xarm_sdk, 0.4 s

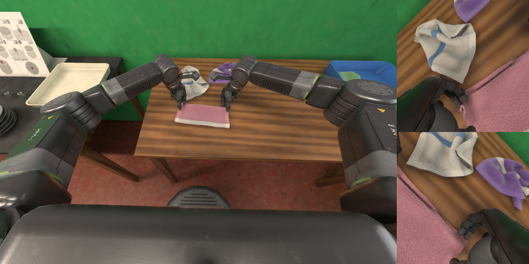R 537 -123 37, -36 0 -93, 93 11 -36, 39, tips 15 19 125, 24 74 125, 7 74 125, -10 40 66, -21 39 60. L 539 97 37, -36 0 -93, -93 10 36, 41, tips 15 -20 124, 24 -77 126, 7 -73 125, -10 -40 66, -22 -39 60. Base. Camera 83 1 565, 50 1 -87, 2 -100 0
right.set_servo_cartesian([536.6, -122.5, 36.9, -159.0, -2.0, 95.9])
right.set_gripper_position(349)
right.move_thumb(14.9, 19.5, 124.6)
right.move_index(23.7, 74.0, 125.3)
right.move_middle(6.6, 73.9, 125.3)
right.move_ring(-9.9, 40.1, 66.1)
right.move_little(-21.1, 38.8, 59.9)
left.set_servo_cartesian([539.1, 96.8, 37.0, 159.0, -2.3, -95.5])
left.set_gripper_position(360)
left.move_thumb(15.2, -19.6, 124.1)
left.move_index(24.2, -77.3, 125.6)
left.move_middle(6.8, -73.3, 125.3)
left.move_ring(-10.2, -40.1, 65.9)
left.move_little(-21.7, -38.9, 59.6)
base.move(0.0, 0.0, 0.0)

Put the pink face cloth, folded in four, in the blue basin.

right.set_servo_cartesian([540.4, -123.6, 65.4, -161.6, -1.8, 96.0])
right.move_thumb(14.9, 19.6, 124.7)
right.move_index(23.6, 74.5, 124.9)
right.move_middle(6.8, 73.9, 125.9)
right.move_ring(-9.9, 40.2, 65.8)
right.move_little(-20.9, 38.7, 60.0)
left.set_servo_cartesian([543.2, 98.3, 64.8, 161.9, -2.0, -95.6])
left.set_gripper_position(349)
left.move_thumb(15.1, -19.8, 124.1)
left.move_index(24.2, -74.3, 125.7)
left.move_middle(5.8, -73.3, 125.3)
left.move_ring(-10.4, -40.3, 65.5)
left.move_little(-21.4, -39.0, 59.6)
base.move(0.1, -0.3, 0.0)
